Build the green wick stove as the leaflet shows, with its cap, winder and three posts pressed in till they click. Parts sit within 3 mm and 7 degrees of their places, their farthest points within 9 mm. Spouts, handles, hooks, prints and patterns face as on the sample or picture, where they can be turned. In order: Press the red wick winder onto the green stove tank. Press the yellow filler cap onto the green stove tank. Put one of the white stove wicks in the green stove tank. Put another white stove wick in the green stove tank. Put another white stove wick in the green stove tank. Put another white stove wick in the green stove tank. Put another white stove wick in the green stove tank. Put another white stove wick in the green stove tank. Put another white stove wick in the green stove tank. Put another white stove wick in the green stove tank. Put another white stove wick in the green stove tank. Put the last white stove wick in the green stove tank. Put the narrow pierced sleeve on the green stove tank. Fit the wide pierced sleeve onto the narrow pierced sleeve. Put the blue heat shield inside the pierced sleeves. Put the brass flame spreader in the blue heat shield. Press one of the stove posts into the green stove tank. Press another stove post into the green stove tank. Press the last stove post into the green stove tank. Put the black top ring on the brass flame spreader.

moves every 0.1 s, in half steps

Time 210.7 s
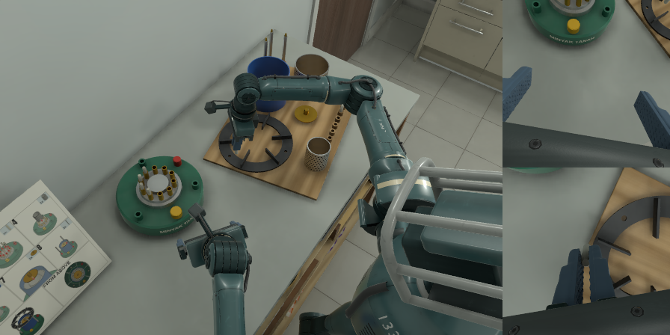C554 R491747442487599497477500597008e573702449 L479719359476576561593500537110e502687252

R403484439501490501500e405480477
R403484439501490501500e402478468
R403480439500490503500e401482461
R403482439499490501500e403484453
R403484439500488500500e405482443
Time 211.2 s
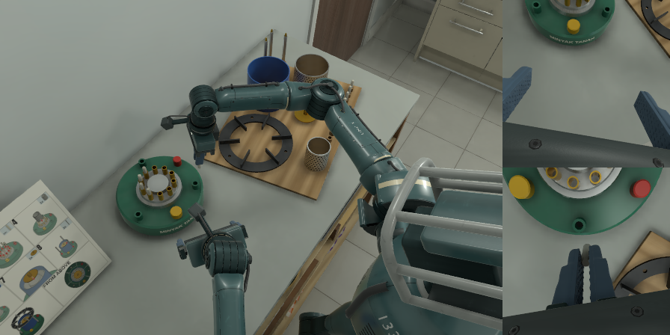C554 R466742426487599495468500595008e547697440 L479719359475576561593500537110e502687252

R403486439501488501500
R405490440501488501500
R415500447499490501500
R439512462499494501500
R466520480
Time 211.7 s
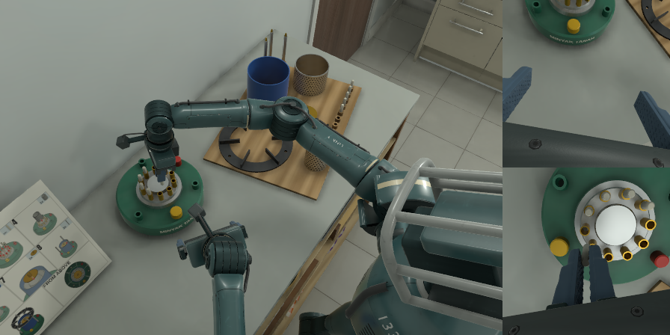C554 R444741411488599494460501592008e525696422 L479719358476576561593500537110e502687252

R486514494
hold
hold
hold
R501516499
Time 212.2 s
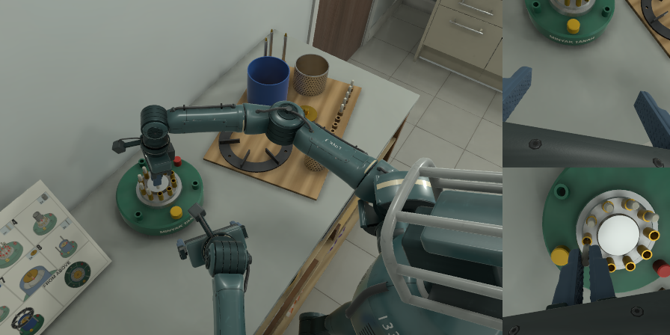C554 R442743410487599494460500592008e524697420 L479719359476576561593500537110e502687252

R501532496503500500500
R501538499
R500532500
R500532500
R500532500
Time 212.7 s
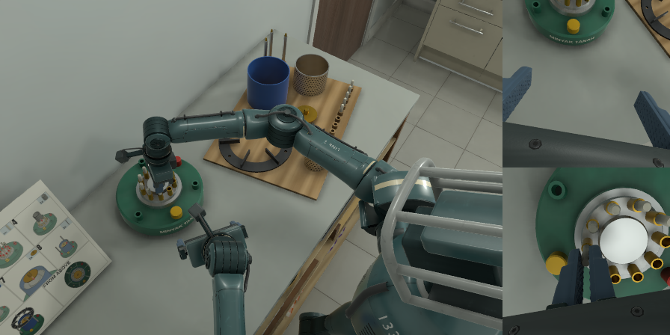C554 R442752410487599496460499592008e524700421 L479719359476576561593500537110e502687252

R500534500
R500532500e500504500
R500522500e500502500
hold
hold
hold
